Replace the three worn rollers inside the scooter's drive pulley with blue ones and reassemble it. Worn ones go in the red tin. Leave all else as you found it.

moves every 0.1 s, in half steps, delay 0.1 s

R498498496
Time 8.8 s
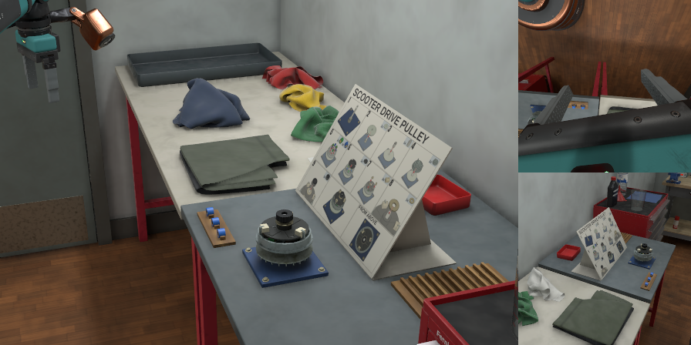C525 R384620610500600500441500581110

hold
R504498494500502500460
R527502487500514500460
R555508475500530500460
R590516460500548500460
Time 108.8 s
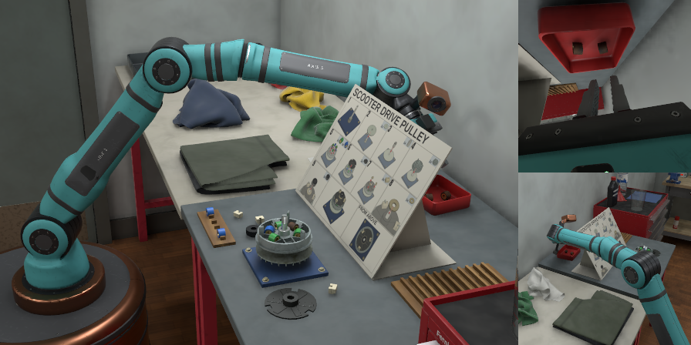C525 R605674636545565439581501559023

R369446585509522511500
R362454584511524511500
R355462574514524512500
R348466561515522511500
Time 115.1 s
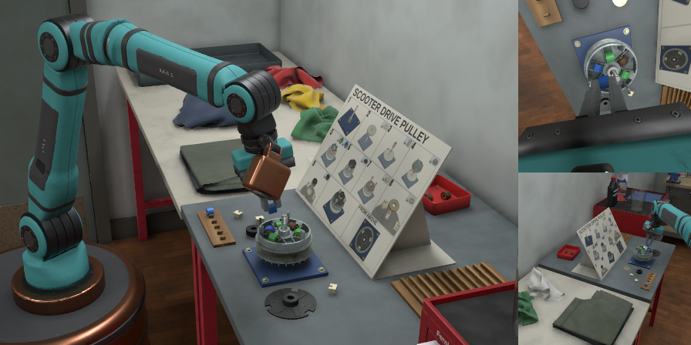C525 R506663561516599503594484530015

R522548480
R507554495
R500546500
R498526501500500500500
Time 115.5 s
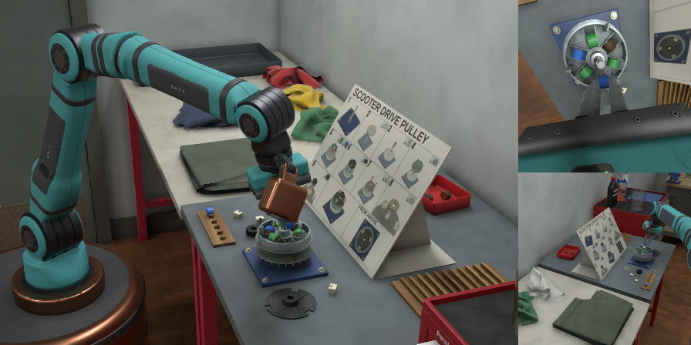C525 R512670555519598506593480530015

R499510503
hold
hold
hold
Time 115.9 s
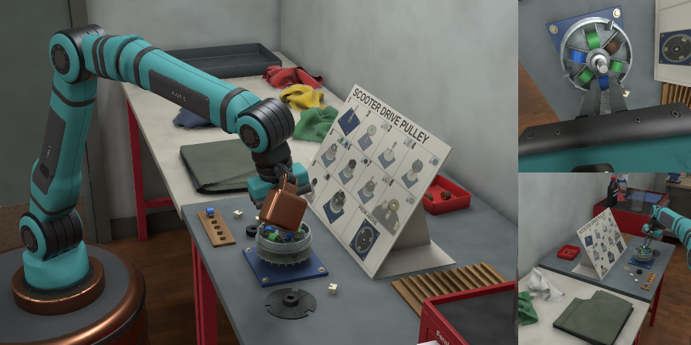C525 R512674555519598506593480529015

R498502501
R498506501
R499508503
R497506503
hold
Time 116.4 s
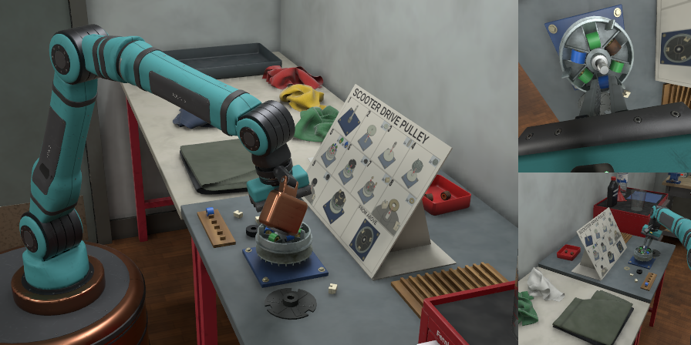C525 R512675555519598506593480529015

R494500500
R496500500498500505500
R498502501495500513500
R502504504492500523500
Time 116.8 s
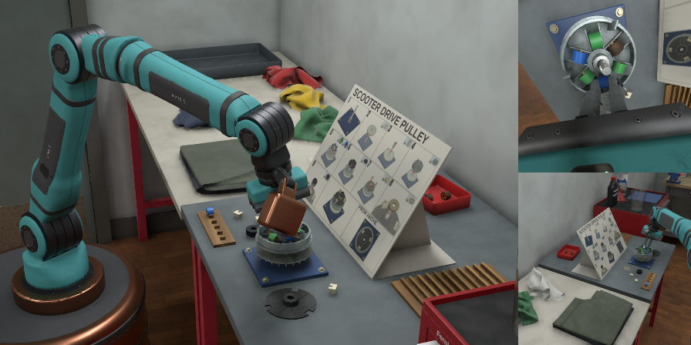C525 R512676555518598505594482530015

R504506505492500527500
R503504503493500525500
R501504502494500518500
R499502503496500510500
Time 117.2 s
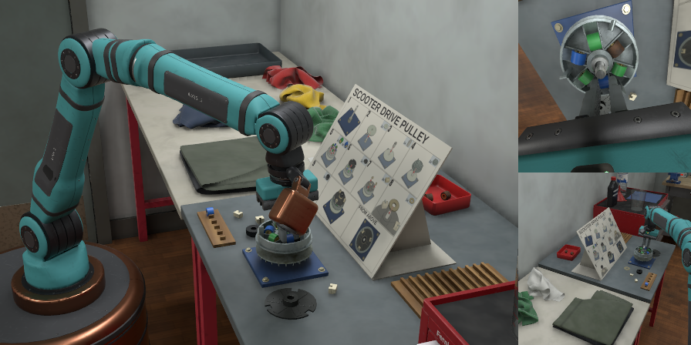C525 R512677555503600501595497530015

hold
hold
hold
R498496501500500500510
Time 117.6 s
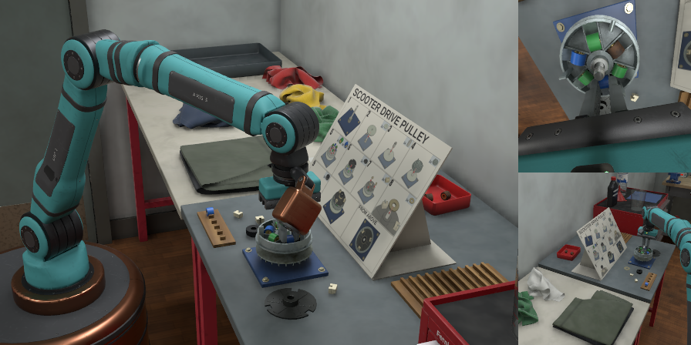C525 R512677555500600499595500530015

R499496503500500500503
hold
R499498503
hold
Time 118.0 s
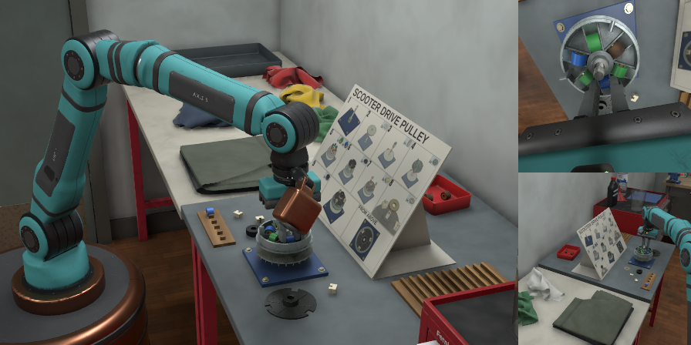C525 R513677555500600500595500530018

hold
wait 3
R499474503
R499450503500502500500
R499434507500510500500
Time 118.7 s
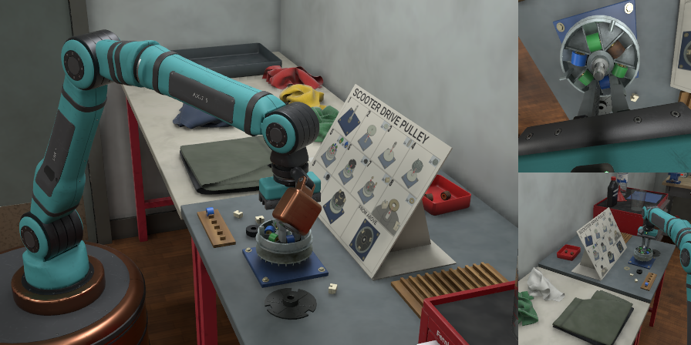C525 R513677555500600500595500530018

R500436511500520500500
R504452520500540500500
R505468528500558500500
R506484534500572500500
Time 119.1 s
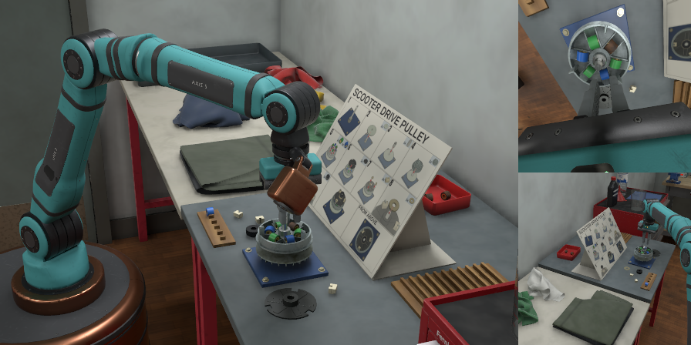C525 R513667556500600500598500520018

R507492536500576500500
R507496536500578500500
R507496536500578500500
R507498536500576500500
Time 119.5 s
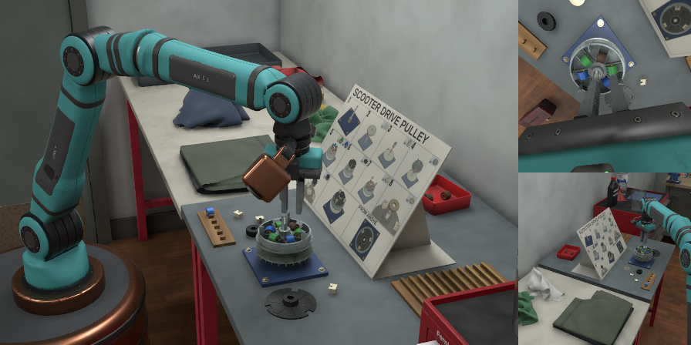C525 R514665562500600500597500476018

R506504534500570500500
R504516526500554500500
R502524516500534500500
R501520508
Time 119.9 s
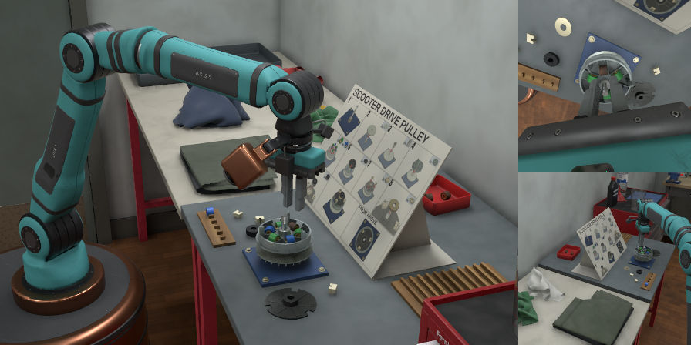C525 R515667567500600500578500438018

hold
hold
hold
R496518502
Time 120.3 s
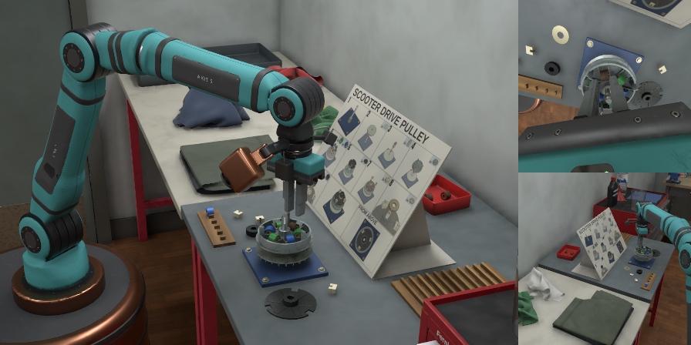C525 R516669568500600500574500433018

R498538501
R498546501
R499536503
R497520503
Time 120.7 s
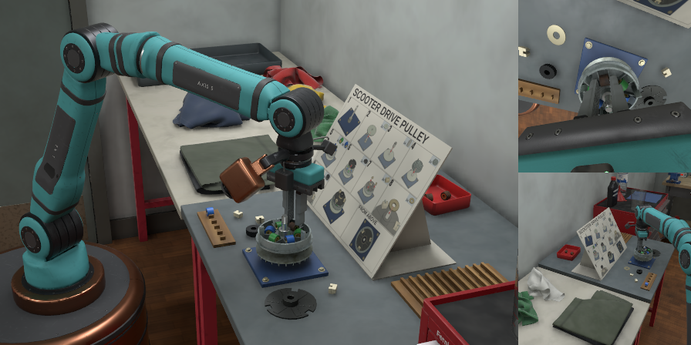C525 R516676568499600500574500433018

hold
hold
hold
R498498501500500500482
hold
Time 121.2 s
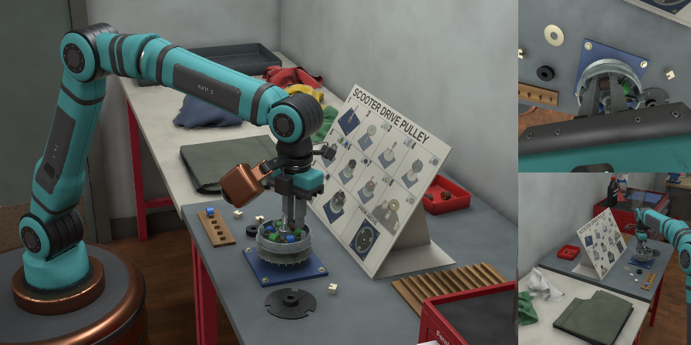C525 R516678568500600500574500433018

hold
hold
hold
hold
R499474503
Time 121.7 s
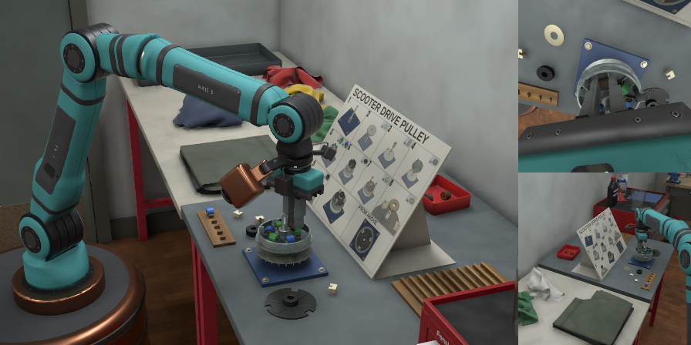C525 R516678568500600500574500433015

R499448503
R500426504
R505418507498498501500
R522414521494492502500
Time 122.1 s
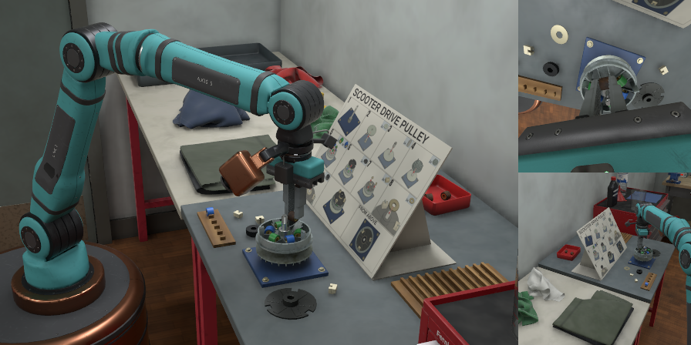C525 R516670568499600500574500433015

R544410538491484504500
R568408558486476504500
R582408572484470504500
R591410577483466505500
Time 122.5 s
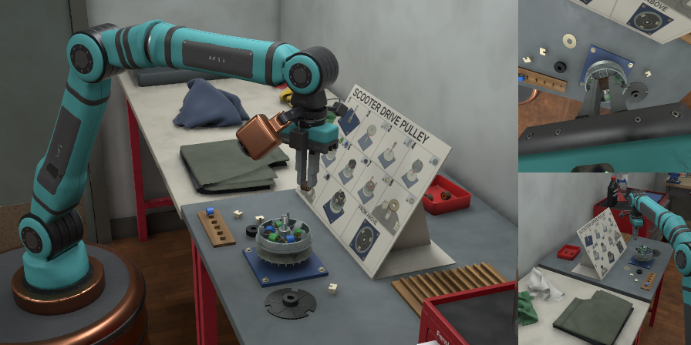C525 R524655574498600494581498441015

R594410580480464504500
R597412581480464504500
R597414583479464502500
R600414584478462500500
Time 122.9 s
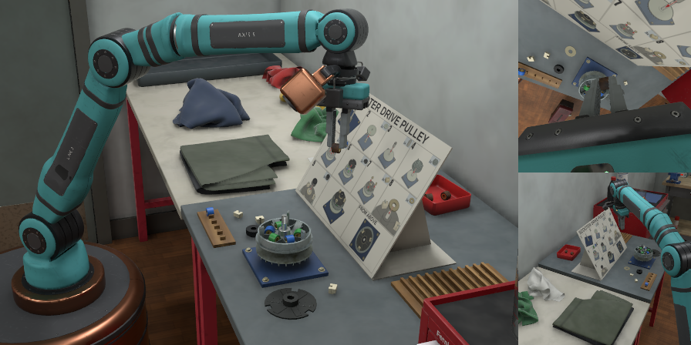C525 R540639588497598482591495459015

R601418586480462500500
R606426588480460500500
R609440589478460498500
R614470591478458498500
